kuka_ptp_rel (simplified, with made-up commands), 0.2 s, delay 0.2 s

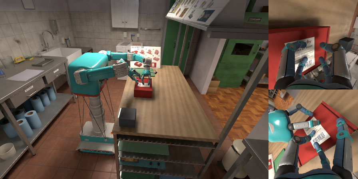R joints 106 32 -83 117 57 -91 -70, 467 -21 134, 73 -1 -68, -68 1 -73, 13, tips 0 -16 123, 79 0 120, 0 10 122, -80 0 120. L joints 89 28 -64 70 -77 68 9, 541 -41 104, 2 -56 -83, 68 -60 42, 51, tips 0 32 123, 33 0 123, 0 -33 123, -32 0 123. Torso joints 373. Base. Camera 508 -1117 688, -6 85 -52, 100 9 3

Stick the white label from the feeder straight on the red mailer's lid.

R: PTP_REL {A1 -0.08, A2 -0.07, A3 -0.05, A4 -0.19, A5 -0.11, A6 0.09, A7 -0.09}
R: GRIP(12.8)
L: GRIP(61.4)
L: SET_index({index_x -1.7, index_y 0.0, index_z 0.4})
